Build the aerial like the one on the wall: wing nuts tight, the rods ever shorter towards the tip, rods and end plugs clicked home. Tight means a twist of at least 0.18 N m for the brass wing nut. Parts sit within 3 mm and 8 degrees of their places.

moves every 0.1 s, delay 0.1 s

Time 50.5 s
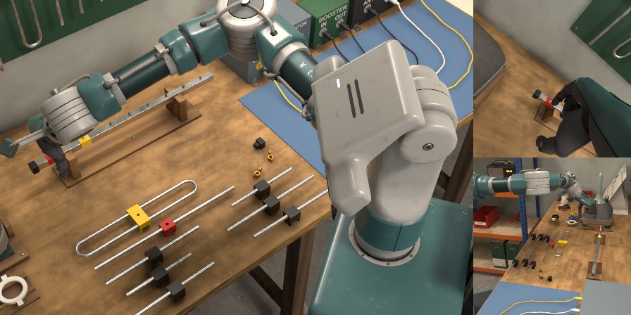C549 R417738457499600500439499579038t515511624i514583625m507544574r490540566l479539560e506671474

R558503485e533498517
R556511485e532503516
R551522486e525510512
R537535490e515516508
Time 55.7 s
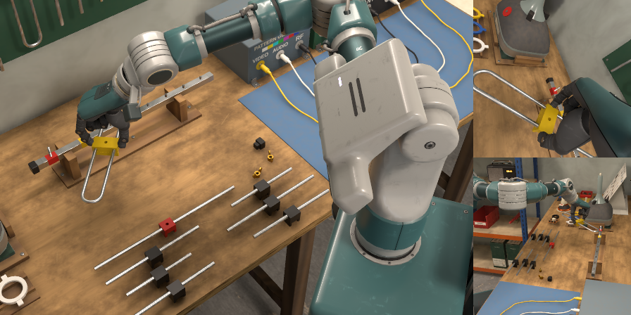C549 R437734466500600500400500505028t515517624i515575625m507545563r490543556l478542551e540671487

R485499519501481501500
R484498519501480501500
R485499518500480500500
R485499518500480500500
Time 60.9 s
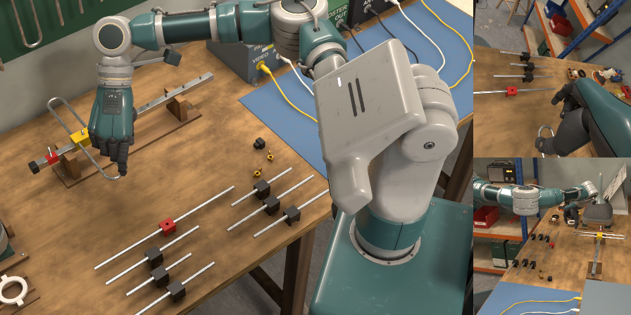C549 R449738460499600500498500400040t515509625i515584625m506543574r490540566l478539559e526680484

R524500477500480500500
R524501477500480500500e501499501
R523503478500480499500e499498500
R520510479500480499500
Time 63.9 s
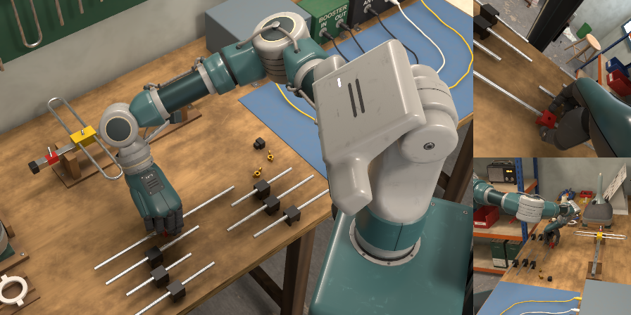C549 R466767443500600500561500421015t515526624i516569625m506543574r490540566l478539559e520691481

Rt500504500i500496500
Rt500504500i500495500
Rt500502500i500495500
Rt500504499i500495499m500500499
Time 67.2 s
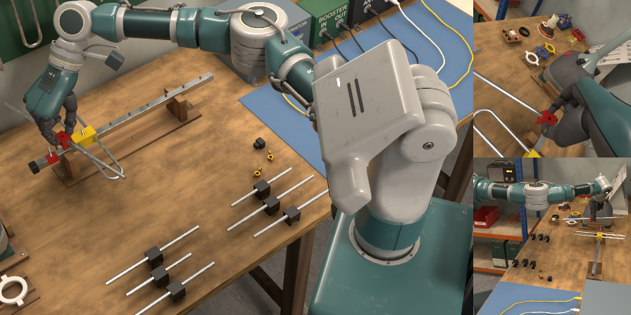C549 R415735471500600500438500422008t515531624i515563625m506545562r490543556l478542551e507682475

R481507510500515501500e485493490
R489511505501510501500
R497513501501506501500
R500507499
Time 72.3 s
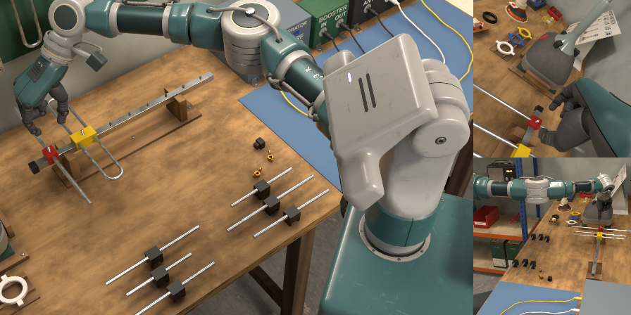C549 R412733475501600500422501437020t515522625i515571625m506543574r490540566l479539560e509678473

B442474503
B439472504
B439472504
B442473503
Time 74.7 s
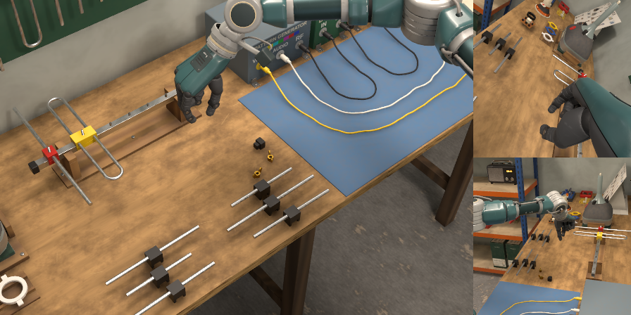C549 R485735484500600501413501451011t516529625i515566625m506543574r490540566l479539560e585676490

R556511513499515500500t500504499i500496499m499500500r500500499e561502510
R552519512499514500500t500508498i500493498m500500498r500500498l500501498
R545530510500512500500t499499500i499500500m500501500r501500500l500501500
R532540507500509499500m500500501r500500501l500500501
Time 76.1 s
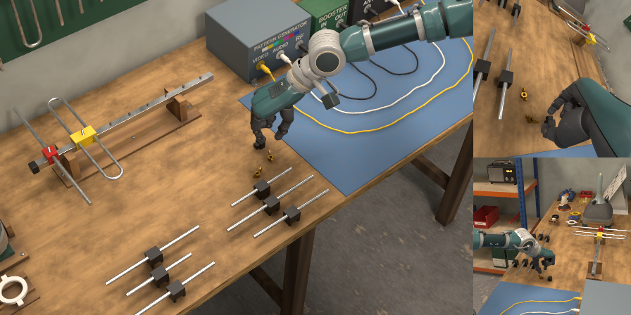C549 R517760491500600500402500480008t515530624i515563625m506543574r490540566l478540559e616681495

R501515496501500500500
R501518496
R501518498
R501515498
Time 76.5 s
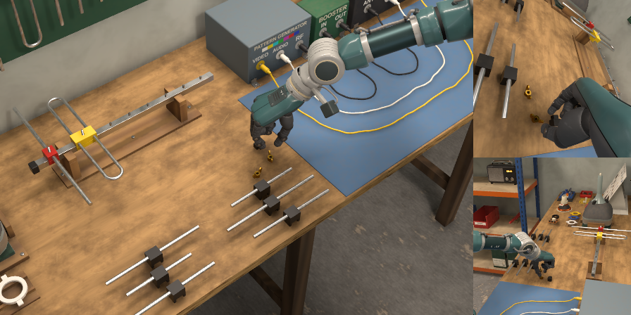C549 R517765491500600500402500480008t515530624i515563625m506543574r490540566l478540559e614682495

R501510498
hold
hold
hold
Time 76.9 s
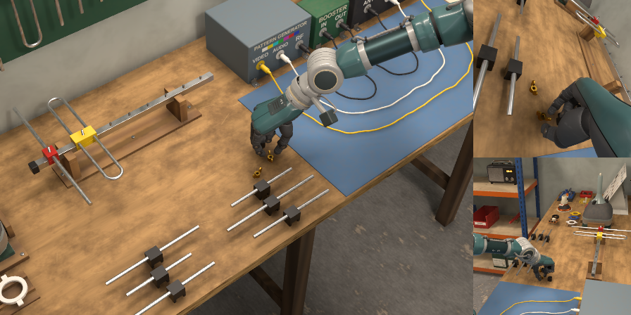C549 R517770490500600500402500480008t515530624i515563625m506543574r490540566l478540559e613683495

hold
hold
R500499499
hold
R500499498
R500499498
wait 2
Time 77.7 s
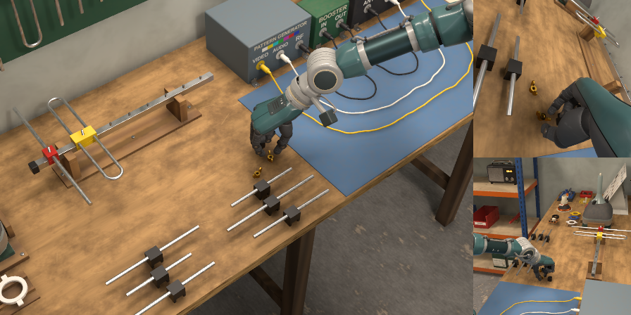C549 R516770490500600500402500480008t515530624i515563625m506543574r490540566l478540559e612683495

Rt500505500i500496500
hold
Rt500505500i500496500
Rt500504500i500496500
Rt500504500i500496500
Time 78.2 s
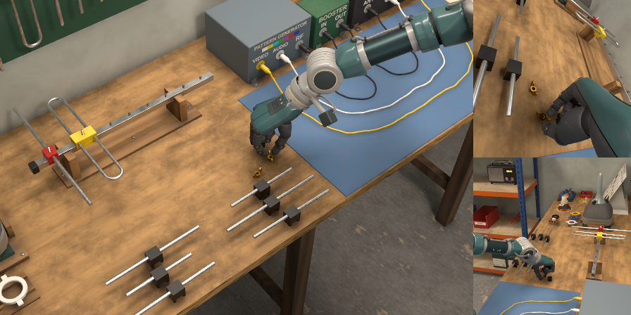C549 R516770490500600500402500480002t515535624i516559625m506543574r490540566l478540559e612683495

Rt500504500i500495500
Rt500504500i501495500
Rt500504500i501495500
R501494499t500502499i500498499e501497500
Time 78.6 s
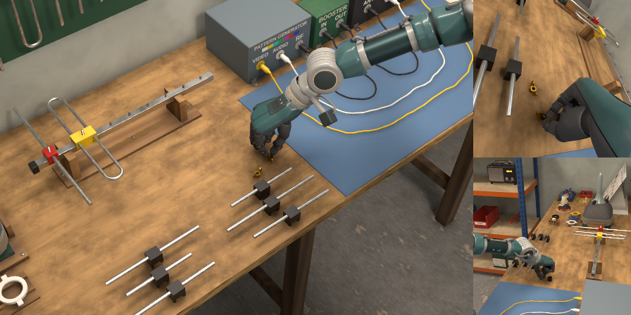C549 R516770490500600500402500480000t515539624i516555626m506543574r490540566l478540559e612683495

R501486499t501506497i501494497m500500498r500500498l500500499e504495500
R500474498t501508497i501491496m500500497r500500497l501500497e506492501
R501463498t501510496i501494497m500500497
R501453498t501513497i501494498m500500497r500500497
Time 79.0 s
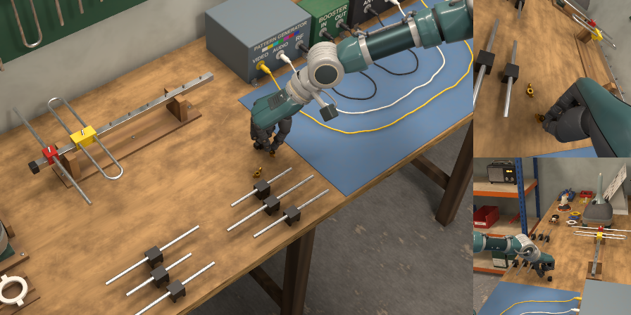C549 R517765491500600500402500480000t515538624i517551625m506543573r490540565l478540558e614681495

R501448499m500500497r500500497l501500498
R501449498m500500497l500500498
R500452498t502512496m500500497r500500497l500500498
R501461498t502512496m500500497l500500498
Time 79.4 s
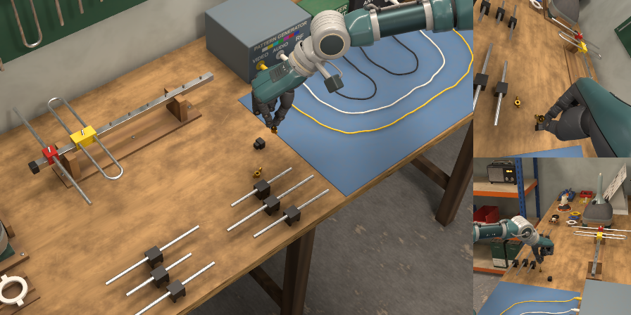C549 R517745490500600501402500480000t514538625i517551625m506543569r490540561l479540555e620678495

R500471498m500500497r500501497l500501498
R501483499
R500492499m500500497r500501498l500501498
hold
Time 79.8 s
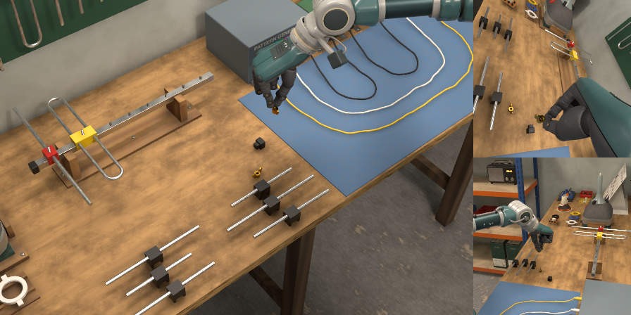C549 R517733490500600501402500480000t514538625i517551625m506543566r490540558l479540553e621677495

hold
Rt503512496m500501499r499501499l500501499
B501500500
B506502500
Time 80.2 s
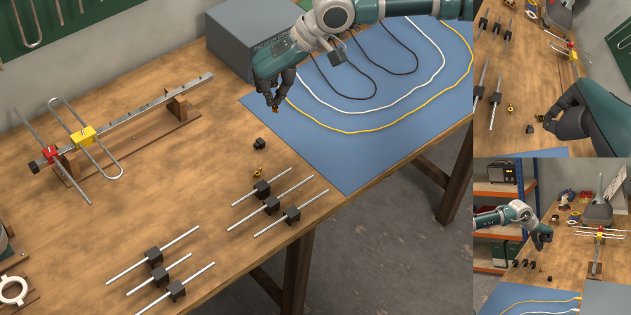C549 R516733490500600501402500480000t515538625i517551625m506544563r490541557l478541551e621677495

Rm500501500r500502499 B516504500
B528508500
B540511501
R498501499 B548513501
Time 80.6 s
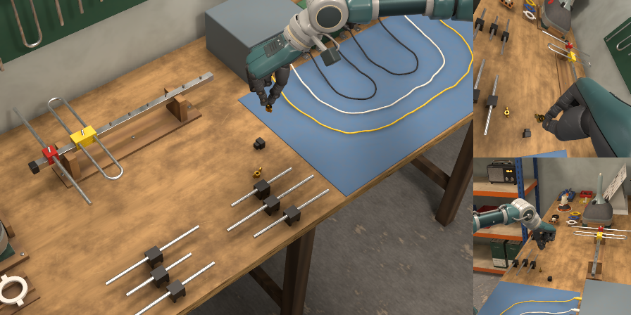C549 R512732491500600501402500480000t515539625i517551625m506545563r490543556l478542551e615677495

B554514501
B555515500
B555515500
B551514500
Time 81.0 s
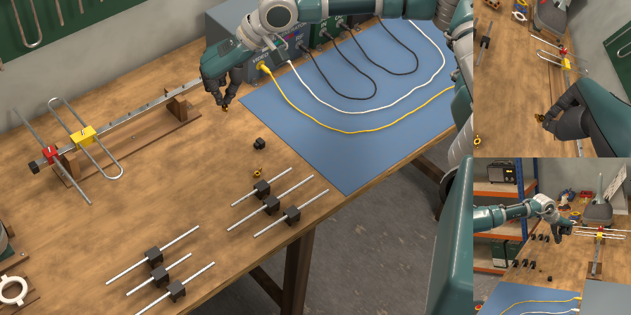C549 R489733492500600501402500480000t515539625i517551625m506545563r490543556l478542551e593677496

B546512501
B537510501
B527507500
B515504500
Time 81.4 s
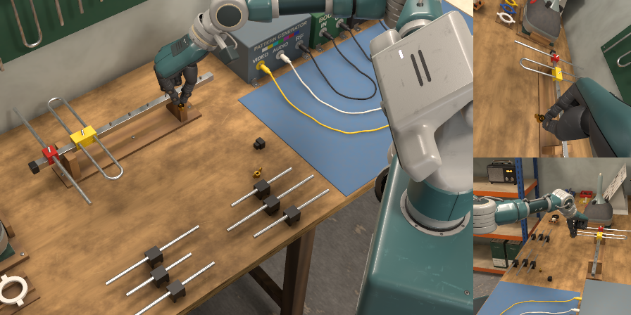C549 R469733492500600501402500480000t515539625i517551625m506545563r490543556l478542551e574677497

hold
hold
hold
hold
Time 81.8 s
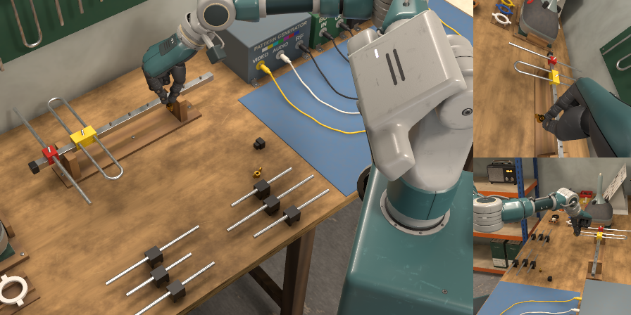C549 R465732492500600501402500480000t515539625i517551626m506545563r490543556l478542551e570677497

hold
hold
hold
hold
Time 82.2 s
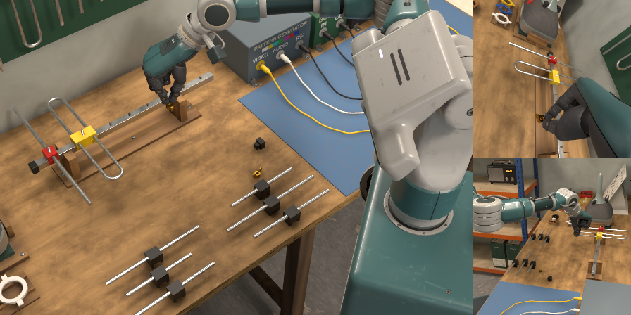C549 R465733492500600501402500480000t515539625i517551626m506545563r490543556l478542551e570677497

R493499496500504500500
R483500494500508500500
R471501490500513500500
R464501488500517500500
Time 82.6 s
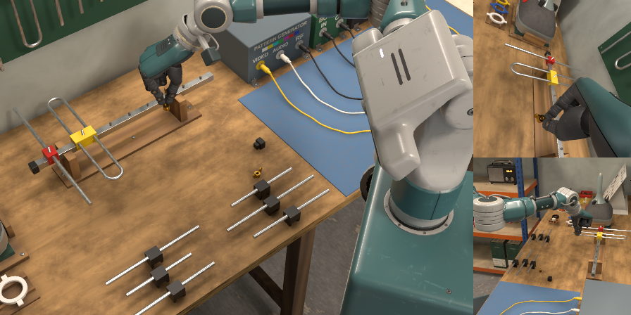C549 R462733492500600500401500485000t515539625i517551626m506545563r490543556l478542551e567677497

R459501486500519500500
R458501485500520501500
R457501485500521501500
R457500486500521501500e451492489
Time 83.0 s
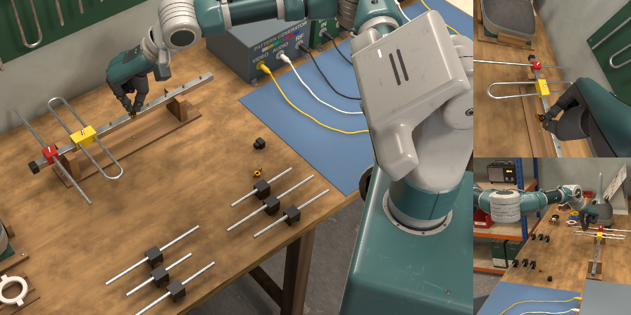C549 R446734487501600500400501510000t515539625i517551626m506545563r490543556l478542551e551675497

R457500486500521500500
R457500486500521500500
R457501485500521501500
R458502486501521501500
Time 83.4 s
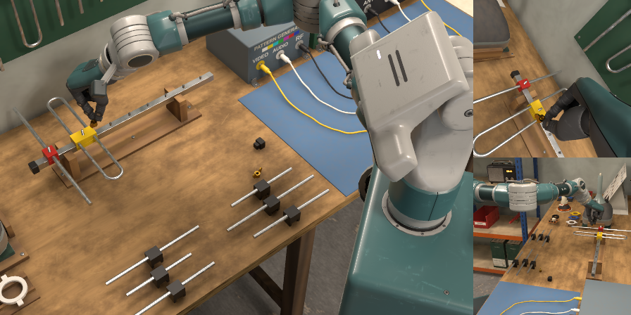C549 R428734482501600500408501538000t515539625i517552626m506545563r490543556l478542551e531672491

R461503486501520501500
R465505487500519500500t503513496i501494498
R477510492500514500500
R489514496500509500500e482507486
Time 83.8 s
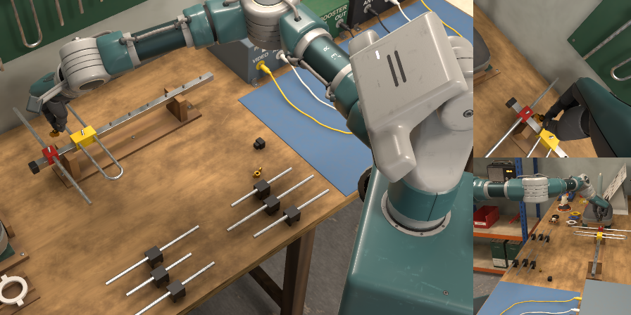C549 R411736478500600500422500562000t515539625i517552626m506545563r490543556l478542551e512673481

R499512499e492504494
R501504499501502501500
hold
hold
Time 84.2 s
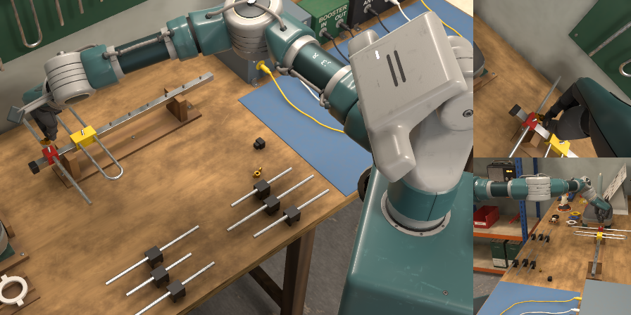C549 R409741477500600500428500569000t515539625i517552626m506545563r490543556l478542551e507675477

hold
R500504500500500501500
R499509501500500502500
R499511501500500502500
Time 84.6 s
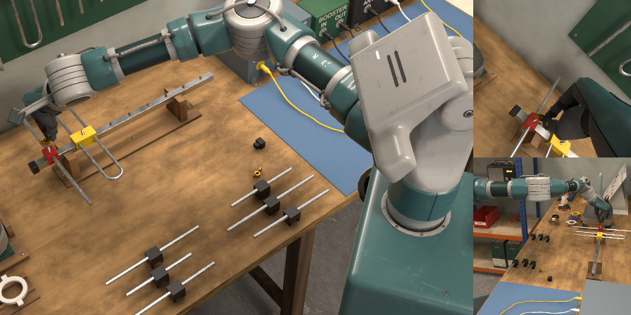C549 R408742477499600501428499569000t515539625i517552626m506545563r490543556l478542551e507675477

R500509500
R501507500
R501506499
R501506499
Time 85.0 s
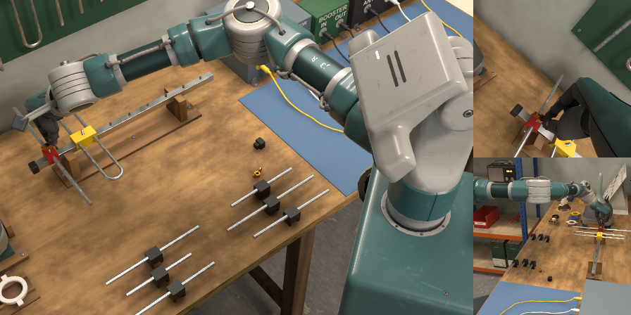C549 R408745478498600500428498569000t515539625i517552626m506545563r490543556l478542551e507677478

R501506499
hold
hold
Rt502509497i501495498
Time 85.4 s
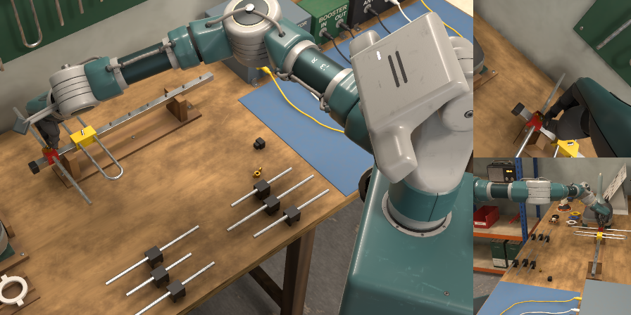C549 R408747477498600500428498569000t515539625i517552626m506545563r490543556l478542551e507678477

R501501499t501503499i500499500
R501501498500500499500t500499500i500501500
R503501497t500499500i499502501
R505501496500500499500t500498500i499502501
R507501494500500499500t500498500i499503501
R508500492500500499500t500495500i499505500m500499502r500499501l500499501
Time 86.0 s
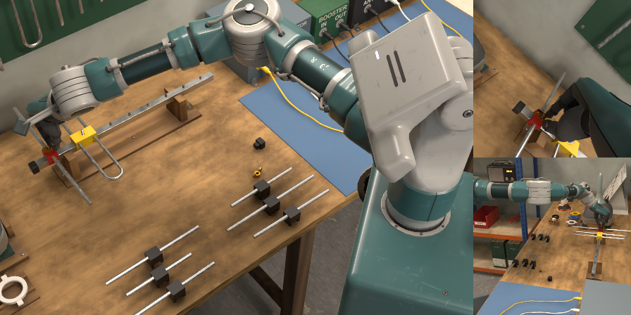C549 R409747477499600500428499569000t515537625i516556627m506545563r490543556l478542551e507678478

R510500491t500491500i499510498m500499505r500499502
R514501489500500499500t500487499i500514495m500499504r500498506l501498505
R516501487i500514495m500499507r500499504l501499503e507496505
R514499481i500510496r500499507l501499506
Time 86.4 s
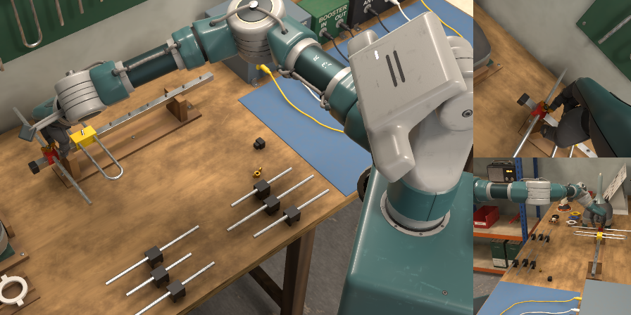C549 R413748473500600500428500569017t515527625i515573625m506544567r490541560l478540554e509678479

R507498476t500498500m500500506
R493498474i500496500r500499504l500499504
R480498477i501491501l500500502
R472498488i502489502r500500501l500500501
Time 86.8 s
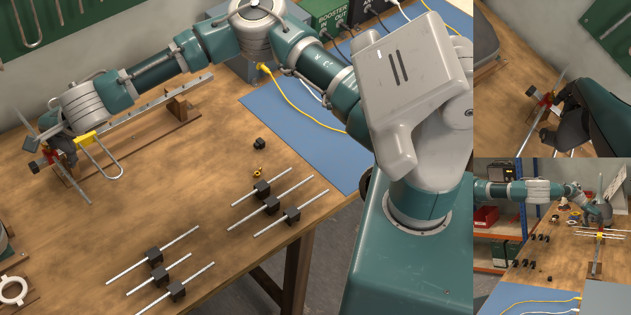C549 R415748468501600501430500571025t515523624i513581622m506544574r490540565l479539559e509677479

R473500503i502492502
R486501517i502495502
R502499523i500497501e507500507
R514497519e513497512
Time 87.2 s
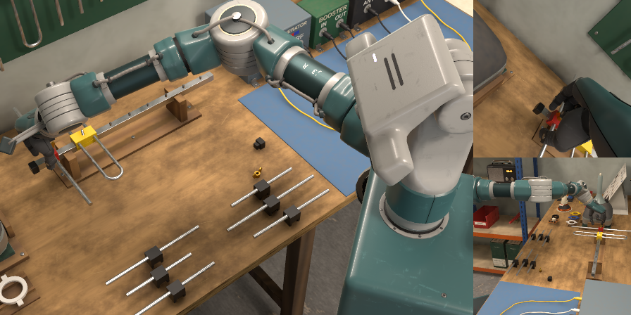C549 R405748469501600500428500569020t515523624i516571625m506544574r490540566l478539559e502679473

R518498512i499500500
R519500501
R518500491i500499500
R513499481
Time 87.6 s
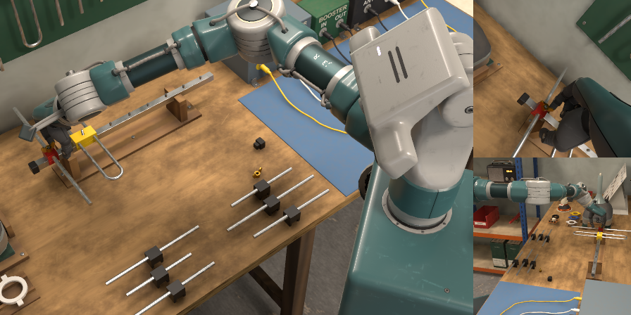C549 R413748473500600500428500569021t515523624i515573625m506544574r490540566l478539559e508678479

R507499476i500495500
R493499474e486500488
R480499478i501493500e478500481
R475500494
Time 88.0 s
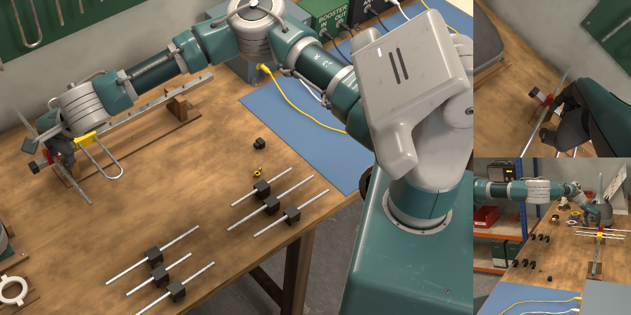C549 R413748466500600500428500569019t515523624i515570626m506544574r490540566l478539559e508677479

R479499512i500499500
R492500522i500502500
R502498521
R512499517
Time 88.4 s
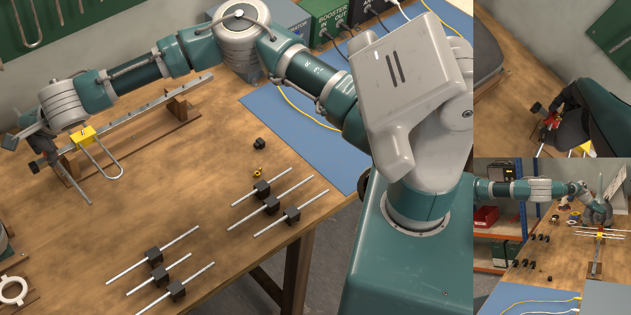C549 R406748470500600500428500569019t515523624i515569626m506544574r490540566l478539559e503678474

R517499510
R519499501
R519500493
R515500483i499496499e504497503
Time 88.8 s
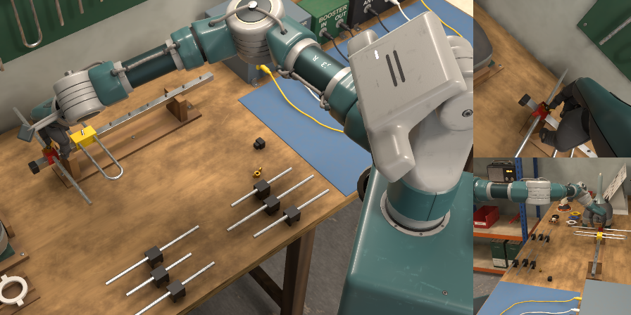C549 R412747473499600500428500569022t515523624i515575626m506544574r490540566l478539559e508678479

R508500475i499493499e497496497
R493499473i500492498
R480499477i501492499
R475500494
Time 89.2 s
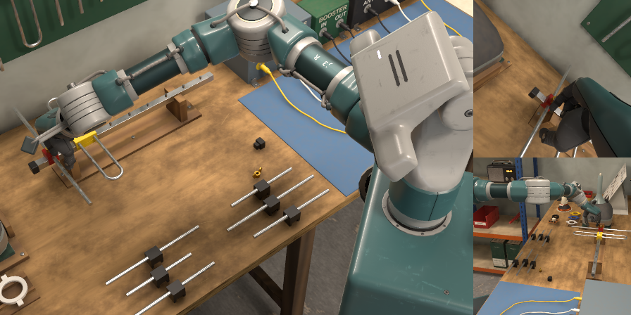C549 R413747466500600500428500569019t515523624i515569625m506544574r490540566l478539559e508677478

R480500512i500500501
R492499522i500502500
R503498521i500502500
R512499516
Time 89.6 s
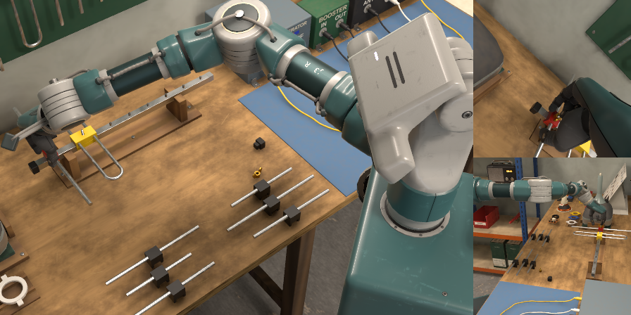C549 R406748470500600500428500569019t515523624i515569625m506544574r490540566l478539559e503679474

R517499510
R519499501i500501500e513496511
R520500494e511496509
R516500483i499497500e504495503
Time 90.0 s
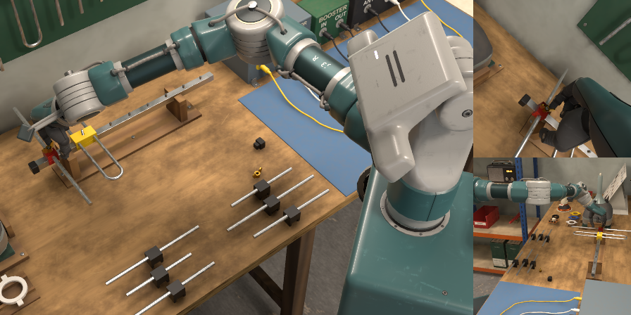C549 R412747473500600500428500569021t515523624i515574626m506544574r490540566l478539559e508678479

R508500475i500494500e496500497
R492499472i500492499e486501488
R480500477i501492499
R475500493i501495499
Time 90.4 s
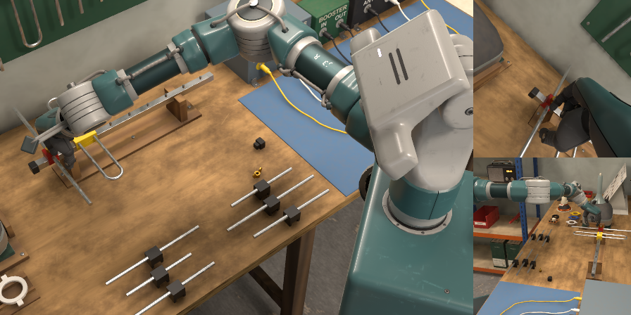C549 R413747466500600500428500569019t515523624i515570625m506544574r490540566l478539559e508677479

R480499512i501500500
R492499522i500502500
R503499521
R512499516
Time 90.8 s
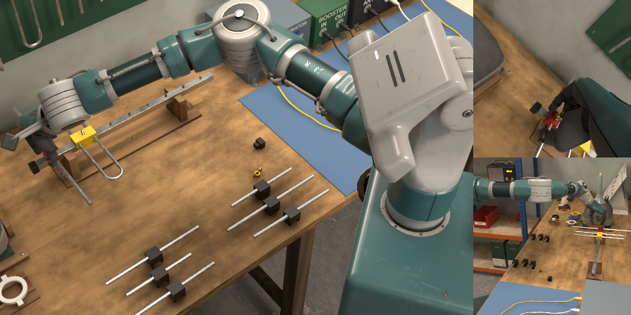C549 R406748470500600500428500569019t515523624i515569625m506544574r490540566l478539559e503678474

R517499510
R519499501
R520499494e511496509
R515500483e504496503
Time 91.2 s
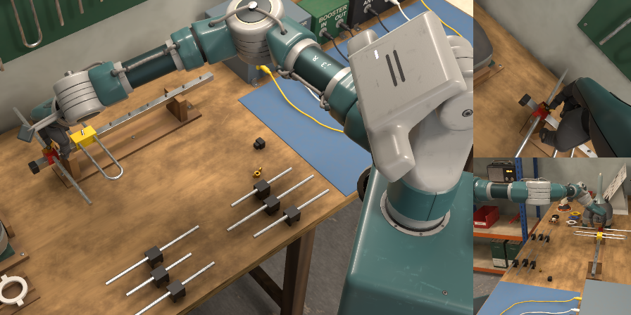C549 R412747473499600500428500569021t515523624i515575626m506544574r490540566l478539559e508678479

R507500475i500494500e495498496
R493501472i500493500e486501488
R481499477i501492500
R476499494
